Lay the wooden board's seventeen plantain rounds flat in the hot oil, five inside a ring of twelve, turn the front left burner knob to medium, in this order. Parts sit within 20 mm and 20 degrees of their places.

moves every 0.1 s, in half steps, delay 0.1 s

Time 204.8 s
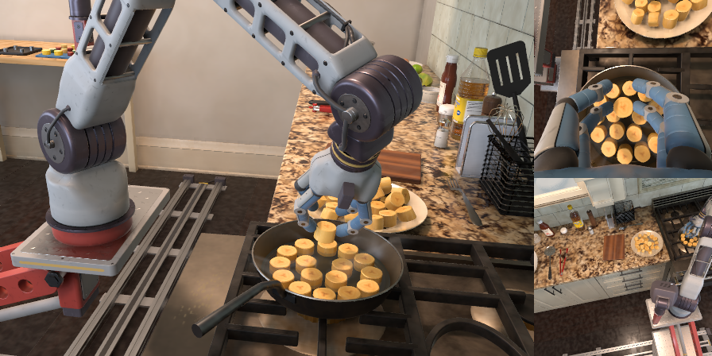C523 R529586417491586550599512497026t518479646i518521647m482521647r482479647e466496439

R501548502
R499552503
R498544501
R500526500t500498500i500503500m500496498r500504498
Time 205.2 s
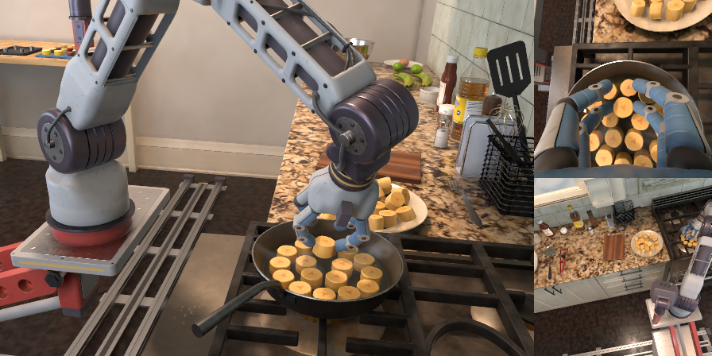C523 R529594418491586550599512497026t518479646i518521647m482521647r482479647e468498437

R500512500t500495500i500506500m500500498r500500498
Ri500505500m500501499
Rm500501499r500499499
Rm500502500r500498500
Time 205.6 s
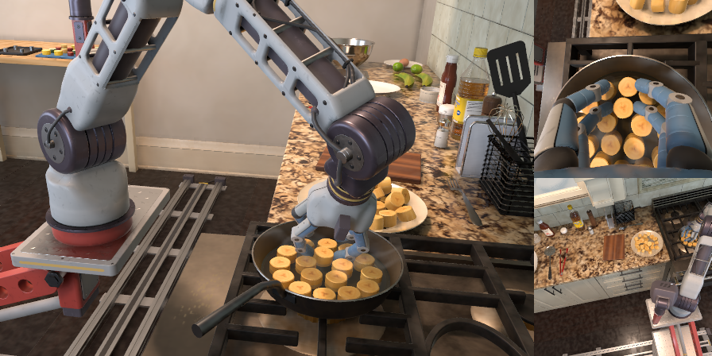C523 R529598418491586550599512497035t518475646i518525647m482523646r482478645e469499436

hold
Rm500502501r500497501
Rm500502501
Rm500502501r500498501
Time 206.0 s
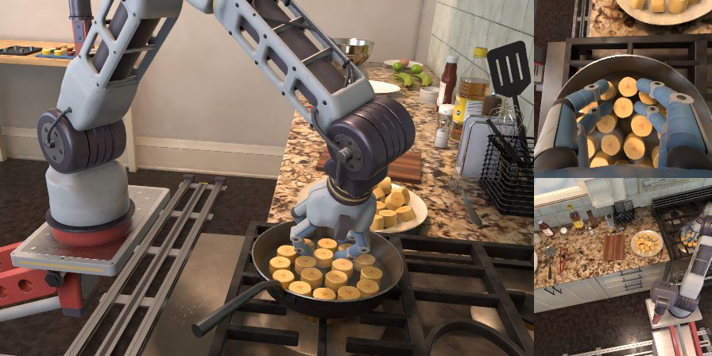C523 R529598418491586550599512497037t518474646i518526647m482524646r482476645e469499436

hold
R500492500i500501500m500502501r500499501
R500476500t500499500m500501500
R500448500501500497500t500496500i500504500m500504500r500496500
